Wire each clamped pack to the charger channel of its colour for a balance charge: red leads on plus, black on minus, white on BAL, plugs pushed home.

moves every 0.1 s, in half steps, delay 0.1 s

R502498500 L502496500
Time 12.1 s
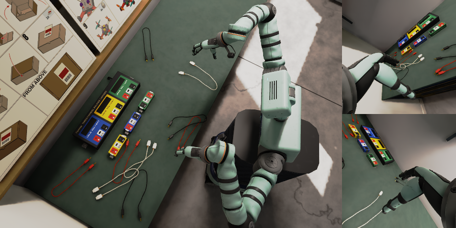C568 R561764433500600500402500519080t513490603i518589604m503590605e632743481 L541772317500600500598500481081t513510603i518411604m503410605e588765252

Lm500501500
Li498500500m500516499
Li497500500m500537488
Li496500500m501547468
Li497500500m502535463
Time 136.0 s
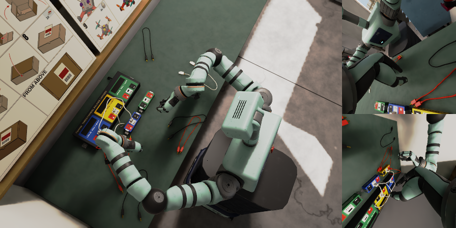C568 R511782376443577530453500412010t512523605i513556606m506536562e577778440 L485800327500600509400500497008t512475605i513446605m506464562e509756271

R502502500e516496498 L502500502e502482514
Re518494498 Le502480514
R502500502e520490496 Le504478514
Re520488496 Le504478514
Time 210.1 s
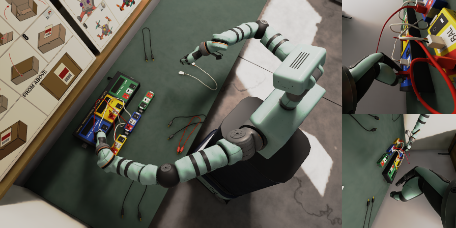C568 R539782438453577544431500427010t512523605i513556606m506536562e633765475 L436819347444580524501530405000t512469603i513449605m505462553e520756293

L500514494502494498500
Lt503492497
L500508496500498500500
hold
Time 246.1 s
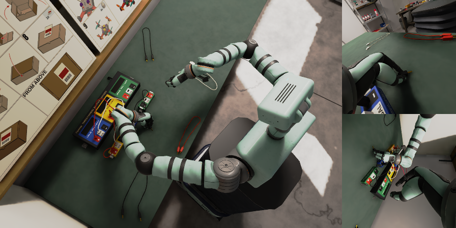C568 R522782408453577544432500427010t512523605i513556606m506536562e616765445 L499831368527592473424503435000t513470604i514451605m505463560e500768307

hold
Lm500500497
hold
hold
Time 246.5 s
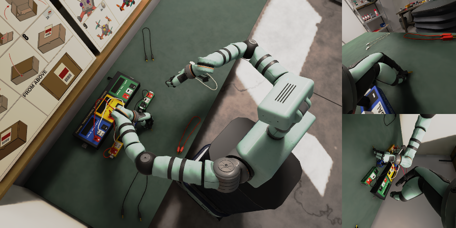C568 R522782408453577544432500427010t512523605i513556606m506536562e616765445 L499831368527592473424503435000t513470604i515451605m505463556e500768307

L502478500m500500498
L502456500
L502436498504498502500
L498424496508498506500m500499498
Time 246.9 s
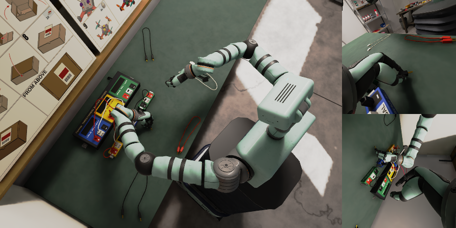C568 R522782408453577544432500427010t512523605i513556606m506536562e616765445 L499827368527592473424503435000t513470604i515451605m505463554e499765306

L488416494512496512500
L478414493518492516500
L470428493524490521500
L462446491523490523500
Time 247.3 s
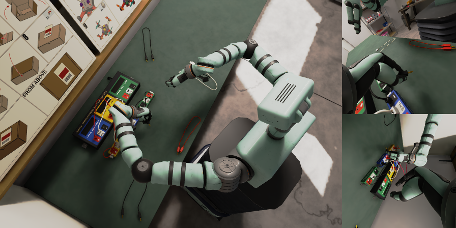C568 R522782408453577544432500427010t512523605i513556606m506536562e616765445 L496810368519597483426502432001t513470604i515451605m505462553e497755296

L456460491523490523500
L452470491523490525500
L450478491521490525500t503483494
L448484491521490525500
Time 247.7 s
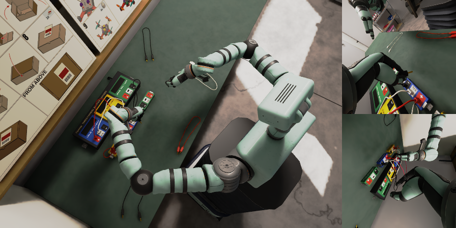C568 R522782408453577544432500427010t512523605i513556606m506536562e616765445 L485801366501600502431502427001t513470604i515451605m505462553e497751285

L448488491521488527500
L448490491521488527500
L446494491519490526500
L446496491519490528500
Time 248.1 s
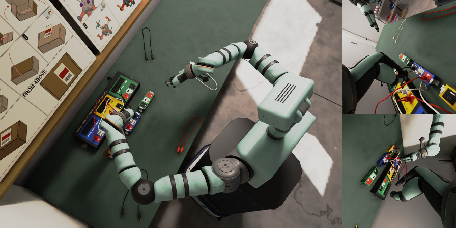C568 R522782408453577544432500427010t512523605i513556606m506536562e616765445 L470798365479596519438502421001t513470604i515451605m505462553e499751276

L446500493519490528500
L448502493519490528500t504484494
L452506493519490528500
L454512493517488528500
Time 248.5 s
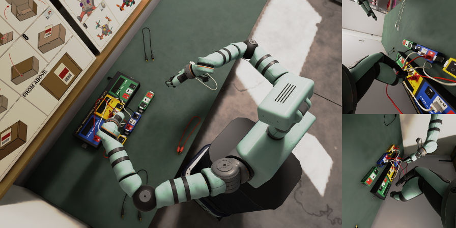C568 R522782408453577544432500427010t512523605i513556606m506536562e616765445 L457799363457585530444501417001t514470604i515451605m505462553e500754271

L458516493517488530500
L464522493515490530500
L474530495513492524500
L482534498512494518500
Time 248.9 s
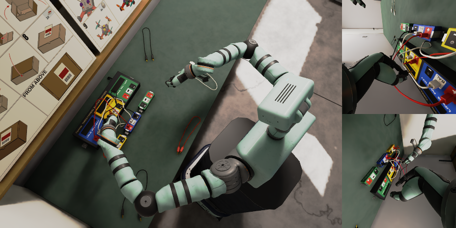C568 R522782408453577544432500427010t512523605i513556606m506536562e616765445 L447803362438570535451500413001t514470604i515451605m505462553e502759268

L490536498506496512500
L498534500
L502520500
L504504500
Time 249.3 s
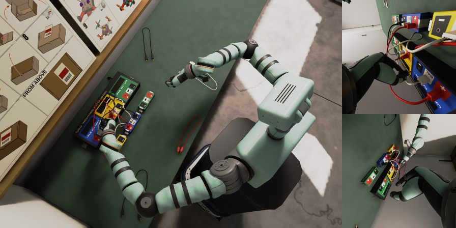C568 R522782408453577544432500427010t512523605i513556606m506536562e616765445 L444812362432564536453500412001t514470604i515451605m505462553e503765268

hold
L504496500
hold
hold
L504504500506500502500
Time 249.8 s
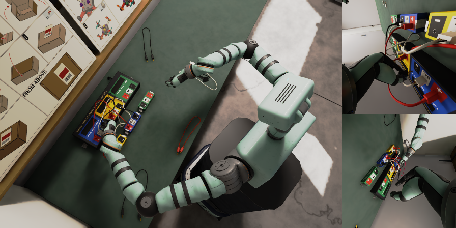C568 R522782408453577544432500427010t512523605i513556606m506536562e616765445 L444812362432564536453500412001t514470604i515451605m505462553e503765268

L502510500512500502500
L502510498510500502500
L504508498
L504504500
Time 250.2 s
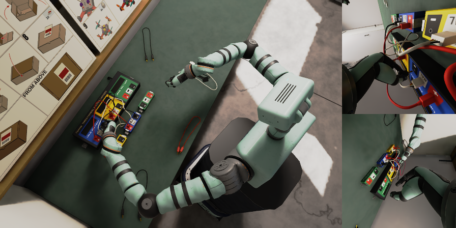C568 R522782407453577544432500427010t512523605i513556606m506536562e616765445 L444815362432561540453505412001t514470604i515451605m505462553e504770267

L504504500
L504504500
L502504500
hold
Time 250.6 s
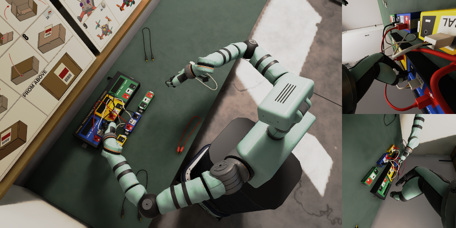C568 R522782408453577544432500427010t512523605i513556606m506536562e616765445 L444816362431561540453505412001t514470604i515451605m505462553e504771268

hold
hold
Lt504484494i501515494
L502498498
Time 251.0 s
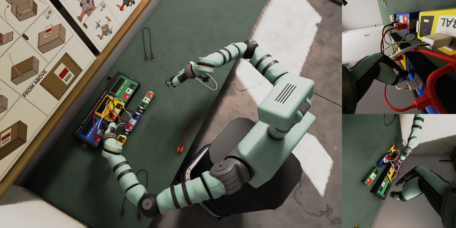C568 R522782408453577544432500427010t512523605i513556606m506536562e616765445 L444816362431561540453505412001t514470604i515451605m505462553e504772268

L500504498502498498500t503485494i501514495
L500508498i502513495
L502510498504496498500
L502510498506494496500t503487495
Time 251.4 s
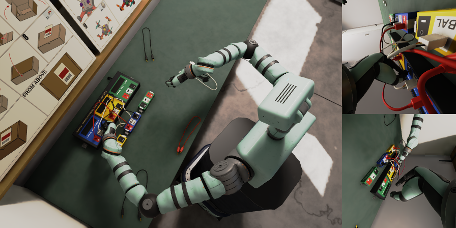C568 R522782407453577544432500427010t512523605i513556606m506536562e616765445 L444818361432561540454506412000t514469604i513450605m505462553e505774268

L500512498506496496500
L500514498504496496500
L498514498504494496500
L498514496504494498500
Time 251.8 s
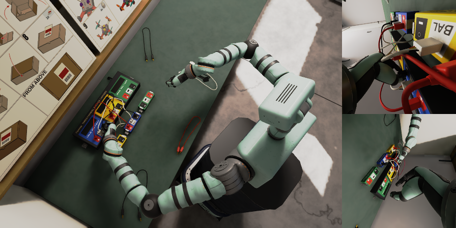C568 R522782408453577544432500427010t512523605i513556606m506536562e616765445 L444819361432561541457511411000t513468603i513449606m505462553e506776268

Lt504490497
hold
L498510498500500498500
hold
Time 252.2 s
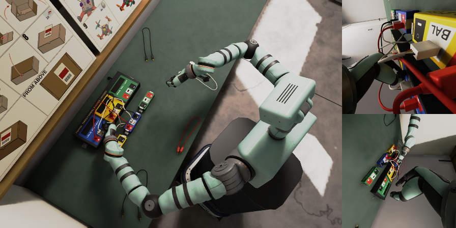C568 R522782408453577544432500427010t512523605i513556606m506536562e616765445 L444820361431560540459513410000t512467603i513448606m505462553e506777267

hold
L500504498t505494498i502513496
L502500500500500500500t502498499i501504499
L502500500t500501500i500499500
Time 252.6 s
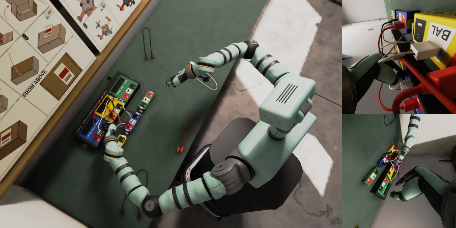C568 R522782408453577544432500427010t512523605i513556606m506536562e616765445 L444820361432561541459514410000t512467603i513448606m505462553e506777267

L502498498t500501500
L508490494t500502500i500499500
L516482492t500502500i500499500
L524474489t500502500
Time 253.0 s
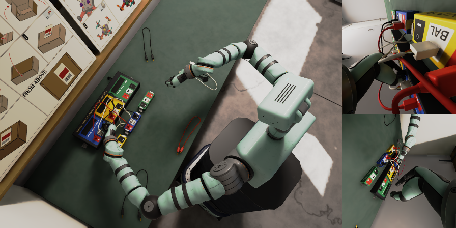C568 R521782408453577544432500427010t512523605i513556606m506536562e616765445 L445819360432561541459514410003t512469603i513444606m505462553e506775265

L528466485i500501499
L528458485t500502500m500500501
L528456487t500503501i500501500m500501504
L518470490t501504501i500501500m500501503
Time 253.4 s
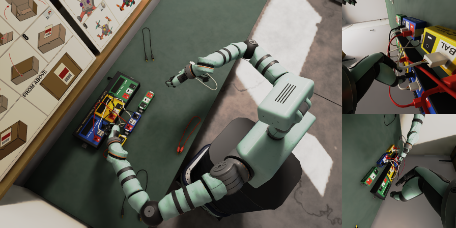C568 R522782407453577544432500427010t512523605i513556606m506536562e616765445 L450812357431560540459514410005t512471603i513445605m505462553e507765259

L508488498m500501506
Lm500500504
Lm500500503
Lm500500502
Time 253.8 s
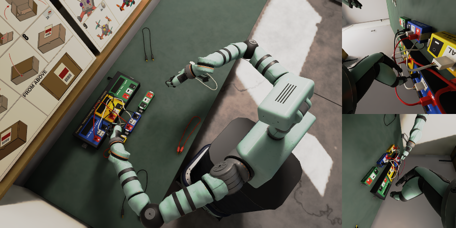C568 R522782408453577544432500427010t512523605i513556606m506536562e616765445 L451810356432561541459514410007t513474604i513445606m505464559e507764258

Lm500500502
L506490498498504500500
L512480494496514500500i500501500m500500502
L516472490494522500500
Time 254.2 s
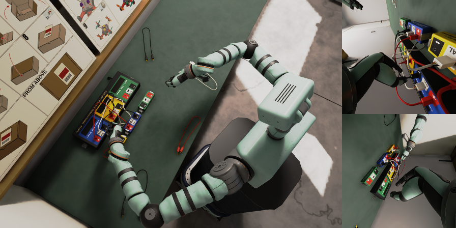C568 R522782408453577544432500427010t512523605i513556606m506536562e616765445 L452809356433561542457513411007t513474604i513445606m505464561e507764258

L520466488492528500500
L522462489490530498500
L522458489490532498500
L524456489490534500500
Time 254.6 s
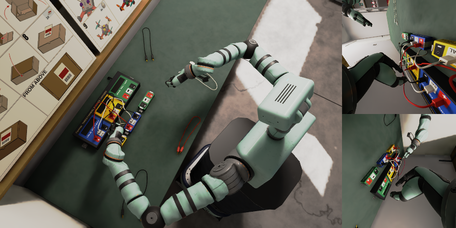C568 R522782407453577544432500427010t512523605i513556606m506536562e616765445 L457801353445565553436508424007t513474604i513446606m505464562e507762256

L524458487490534500500
L522458487490534498500
L524458489490532498500
L524458489488532498500
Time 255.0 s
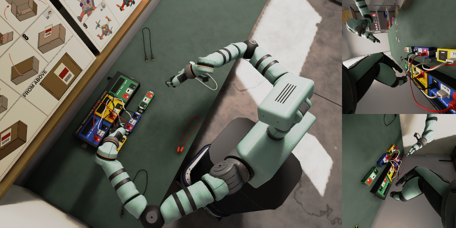C568 R522782408453577544432500427010t512523605i513556606m506536562e616765445 L462792351460570560419503442007t513474604i513446606m505464562e506756258

L522458489488534498500
L522462489490530498500
L520468490492526500500
L516472492494522500500
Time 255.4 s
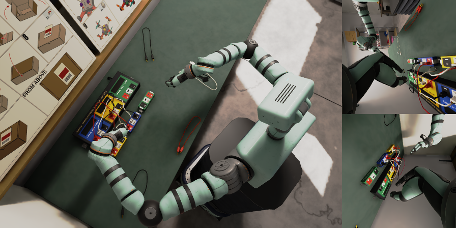C568 R522782408453577544432500427010t512523605i513556606m506536562e616765445 L467785348475575562407500462007t513474604i513446606m505464562e504752261

L514476494494516498500
L510484496496510500500
hold
L504496500500500500500
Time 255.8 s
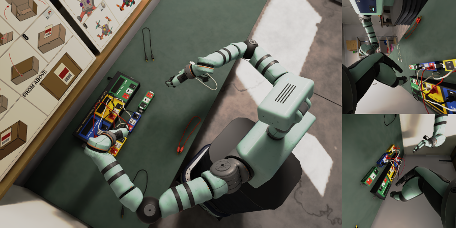C568 R522782408453577544432500427010t512523605i513556606m506536562e616765445 L468782348480576562404500470007t513474604i513446606m505464562e503750263

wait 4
L504498502
hold
L504498500
hold
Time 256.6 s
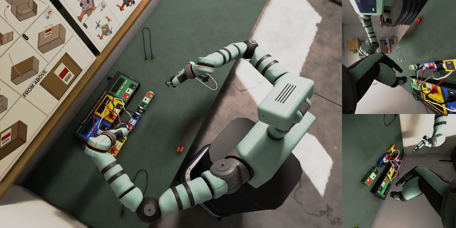C568 R522782408453577544432500427010t512523605i513556606m506536562e616765445 L469782348481576562405500470007t513474604i513446606m505464562e503751263

hold
R512506492494500494500
R520514484486500486500
R527520479482500482500
R531524473481500478500
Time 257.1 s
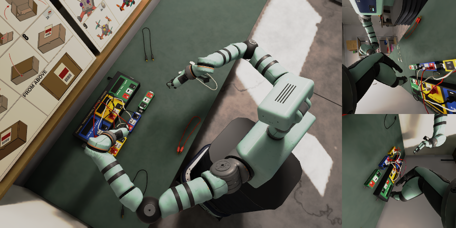C568 R524785405459583539432500427010t512523605i513556606m506536562e616766444 L469782348481576562405500470007t513474604i513446606m505464562e503751263

R533528471477498475500
R535530473477498475500
R535528473477500475500
R533526473477500475500
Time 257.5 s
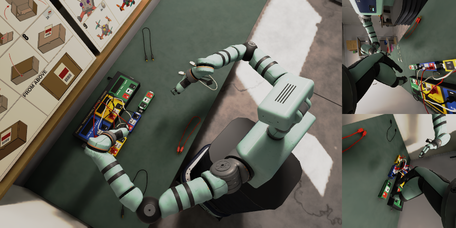C568 R532792398475594523432500426010t512523605i513556606m506536562e616770444 L469782348481576562405500470007t513474604i513446606m505464562e503751263

R529526477480500480500
R524520481484500484500
R520516484486500486500
R516510488490500490500
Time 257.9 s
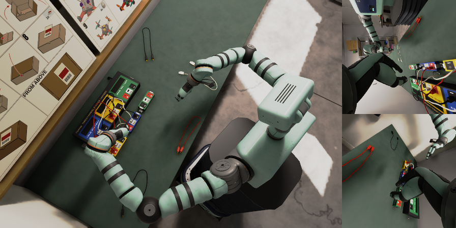C568 R538798393490599510432500427010t512523605i513556606m506536562e617774443 L469782348481576562405500470007t513474604i513446606m505464562e503751263

R510504494494500494500
hold
hold
hold
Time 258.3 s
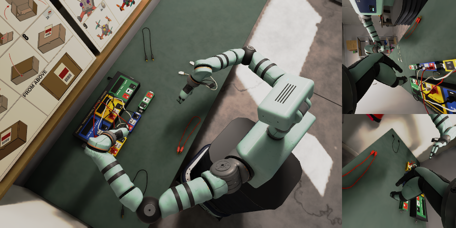C568 R539799392494600506432500427010t512523605i513556606m506536562e617775442 L469782348481576562405500470007t513474604i513446606m505464562e503751263

hold
hold
R504498502
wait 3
B500498495
B501491482
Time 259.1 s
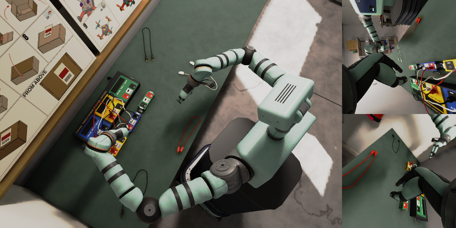C568 R539799392494600506432500427010t512523605i513556606m506536562e617775442 L469782348481576562405500470007t513474604i513446606m505464562e503751263

B503483465
B504477450
B504473442
B503472442
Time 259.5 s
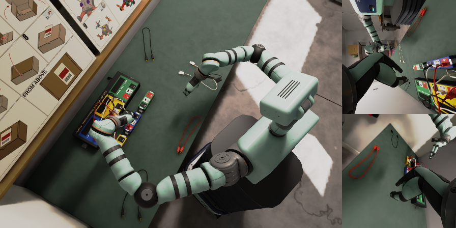C568 R553799409495600506424500436010t512523605i513556606m506536562e641775450 L477782374488576564402500482007t513474604i513446606m505464562e501751290

B503476449
B503482462
B501491479
hold
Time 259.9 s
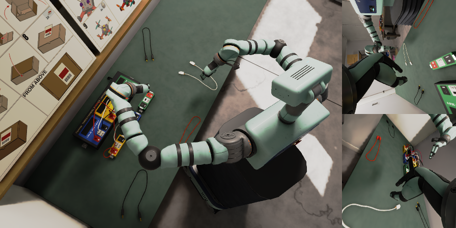C568 R572799426495600507415499447010t512523605i513556606m506536562e659775454 L492782402497576564400499496007t513474604i513446606m505464562e502751310

hold
hold
hold
hold
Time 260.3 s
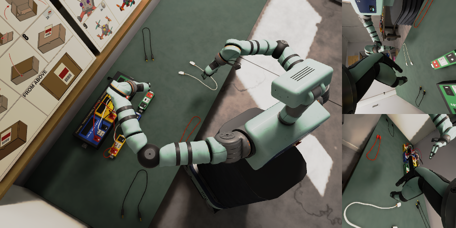C568 R570799425496600507415500447010t512523605i513556606m506536562e659775454 L491782401498576565400500496007t513474604i513446606m505464562e502751311

hold
hold
hold
hold
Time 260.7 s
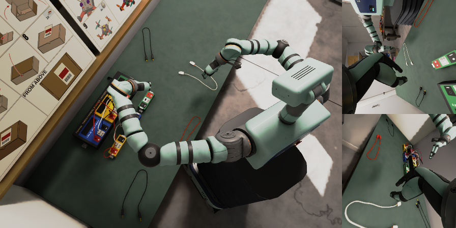C568 R571799425495600507415500447010t512523605i513556606m506536562e659775454 L491782402497576565400500496007t513474604i513446606m505464562e502751311

L502496494498500500500t500501501
L505496472492498500500t500505501i500496500
L505496446484496500500t500504500
L502498420476494499500
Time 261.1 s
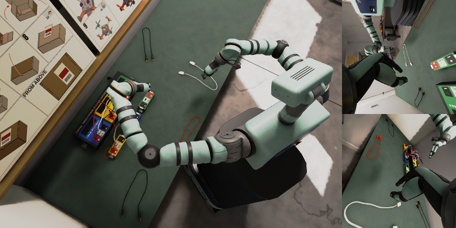C568 R571799425496600507415500447010t512523605i513556606m506536562e659775454 L491782397497579561400500495010t513477605i513444606m505464562e503748306

L500500404470494497500
L500504400466494497500t500501500
L500506398464492497500
L500508398462492495500
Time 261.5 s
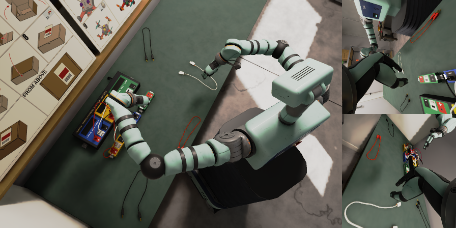C568 R571799425495600507415500447010t512523605i513556606m506536562e659775454 L490784376495591542401499490013t512479604i513442606m505464562e507737295

L500510398462492495500
L500512398462492495500
L500514398464492493500
L500516398464492493500
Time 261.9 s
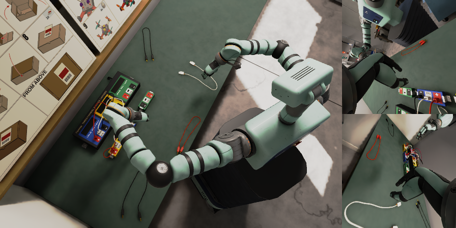C568 R571799425495600507415500447010t512523605i513556606m506536562e659775454 L490787352497599515401500483013t512479604i513442606m505464562e513729289

L498518398462492493500
L498520398464494493500
L498524400464494491500
L500528400464492491500
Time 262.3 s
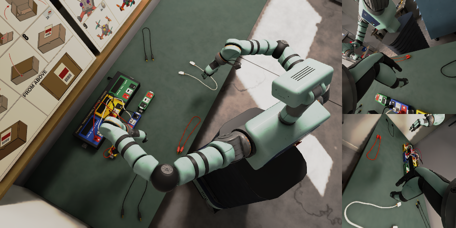C568 R571799425495600507415500447010t512523605i513556606m506536562e659775454 L489791332502600492402500478013t512479604i513442606m505464562e515725286

L500530400464492491500
L500532402466492491500
L500536404468494491500
L500542404468494491500
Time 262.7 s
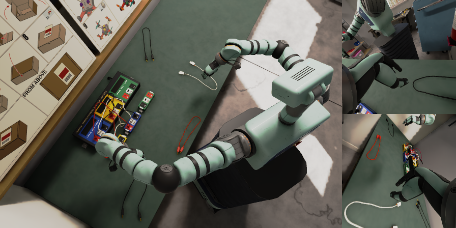C568 R571799425495600507415500447010t512523605i513556606m506536562e659775454 L489799307511593464404500471013t512479604i513442606m505464562e515726286

L500546406468494491500
L500552408470494491500
L500558414474496493500
L502556426480496494500
